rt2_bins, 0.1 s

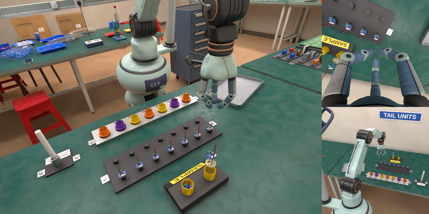R 557 -93 135, 1 0 -100, 21 98 0, 16, tips 0 -16 147, 14 8 147, -13 8 147. Base. Camera 853 -441 439, -72 40 -57, 54 84 -9

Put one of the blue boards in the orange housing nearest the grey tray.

0 128 128 126 128 128 128 227 128 128 128 128 128 128 128 128 128 128 128 128
